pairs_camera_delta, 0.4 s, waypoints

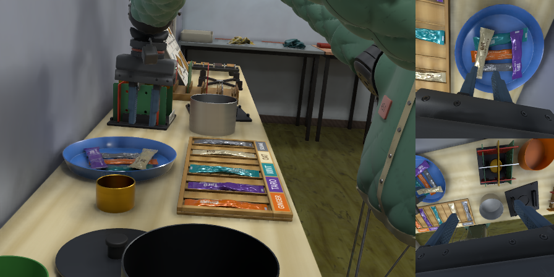R -86 -323 1161, -6 96 28, -4 -28 96, 110. L -129 -39 951, -11 97 24, -99 -12 4, 29. Camera 328, 6 -96 -28

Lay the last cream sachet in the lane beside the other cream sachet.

R: position x=+0 y=+0 z=+1 rotation rx=-0.1 ry=+0.0 rz=-0.1 | L: position x=+8 y=+54 z=+4 rotation rx=+0.9 ry=+0.0 rz=+2.0 grip=+12
